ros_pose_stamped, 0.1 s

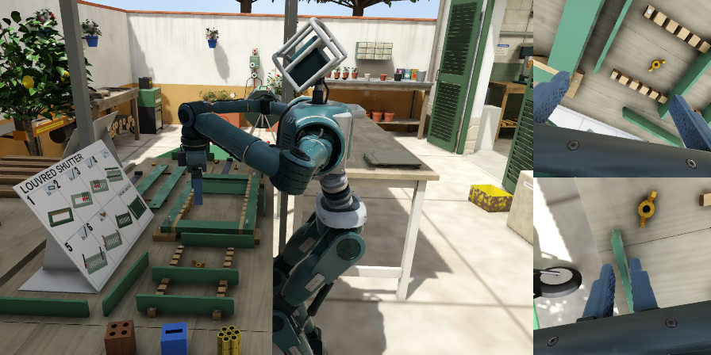R 503 -482 54, 0 0 -100, -1 100 0, 18. L 375 382 186, 0 0 -100, -27 96 0, 110. Base. Camera 172 1317 569, 2 -94 -34, -100 -3 3
right_pose: {position: {x: 0.5032, y: -0.4824, z: 0.0535}, orientation: {x: -0.004, y: 1.000, z: 0.001, w: 0.000}}
right_gripper: {position: 0.0177}
left_pose: {position: {x: 0.3748, y: 0.3824, z: 0.1864}, orientation: {x: 0.135, y: -0.991, z: 0.000, w: 0.001}}
left_gripper: {position: 0.1100}
base: {forward: 0.0000, left: 0.0000, turn_left: 0.000}

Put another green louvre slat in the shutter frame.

right_pose: {position: {x: 0.5040, y: -0.4819, z: 0.0445}, orientation: {x: -0.004, y: 1.000, z: 0.001, w: 0.001}}
left_pose: {position: {x: 0.3748, y: 0.3825, z: 0.1864}, orientation: {x: 0.135, y: -0.991, z: 0.000, w: 0.001}}
